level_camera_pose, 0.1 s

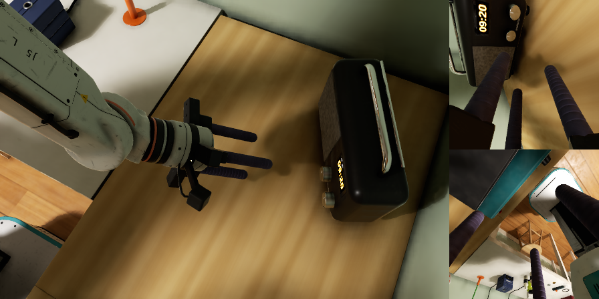R -405 344 -145, 0 100 0, -46 0 -89, 116. L 27 520 222, 82 56 7, -48 75 -46, 60. Camera 1463, -3 91 42, 100 4 0
R399586214500600500454500411116 L507630305582556507452575454060

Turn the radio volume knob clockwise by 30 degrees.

L511632304589545503460583462054
